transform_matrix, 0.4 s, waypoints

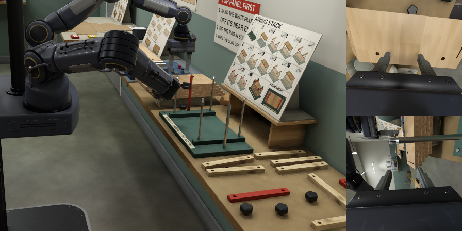R 463 -86 156, 13 97 -18, 2 -18 -98, 60. L 619 91 151, 0 -1 -100, -100 -8 0, 66. Base. Camera -1 -1544 606, 33 87 -36, 94 -32 8
right matrix: 0.991 0.017 0.133 0.463 -0.127 -0.184 0.975 -0.086 0.041 -0.983 -0.180 0.156; gripper: 0.060
left matrix: 0.080 -0.997 -0.002 0.619 -0.997 -0.080 -0.015 0.091 0.014 0.003 -1.000 0.151; gripper: 0.066
base: 0.000 0.000 0.000

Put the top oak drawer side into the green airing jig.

right matrix: 0.992 0.015 0.124 0.463 -0.118 -0.191 0.974 -0.085 0.038 -0.981 -0.188 0.129
left matrix: 0.080 -0.997 0.002 0.620 -0.997 -0.080 0.003 0.084 -0.003 -0.002 -1.000 0.114
